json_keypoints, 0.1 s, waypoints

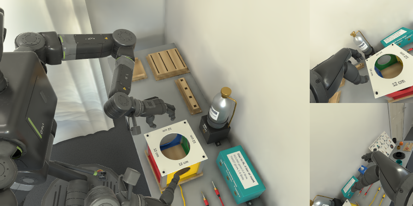R 500 -285 471, 67 57 -48, 66 -75 1, 96, tips 15 -12 123, 21 106 124, 4 106 125, -13 107 122, -28 104 102. L 451 66 260, 27 8 -96, -90 -34 -28, 58, tips 15 -10 124, 24 -83 125, 6 -83 126, -10 -41 66, -22 -39 59. Base. Camera 399 -489 1130, 2 59 -80, 100 -4 0
{"right": {"points": [419.8, -353.7, 528.1, 461.6, -241.1, 470.4, 537.7, -328.6, 471.3], "thumb": [15.0, -12.0, 123.1], "index": [21.1, 105.7, 124.2], "middle": [3.9, 106.3, 125.3], "ring": [-12.5, 106.7, 121.6], "little": [-28.2, 104.4, 102.2]}, "left": {"points": [419.1, 57.2, 375.4, 415.8, 53.2, 249.3, 486.0, 79.4, 270.7], "thumb": [15.2, -10.2, 124.4], "index": [24.2, -83.3, 125.3], "middle": [6.2, -82.9, 125.6], "ring": [-10.2, -41.0, 65.5], "little": [-21.7, -39.1, 58.9]}, "base": [0.0, 0.0, 0.000]}

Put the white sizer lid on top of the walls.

{"right": {"points": [420.0, -353.7, 527.8, 461.9, -241.1, 470.0, 537.9, -328.6, 470.9]}, "left": {"points": [390.6, 68.2, 385.6, 386.1, 64.5, 259.6, 456.6, 90.7, 280.5], "thumb": [15.3, -9.5, 124.7], "index": [24.3, -82.5, 125.2], "middle": [6.2, -83.0, 125.6], "ring": [-10.2, -41.0, 65.8], "little": [-21.4, -39.2, 58.9]}}
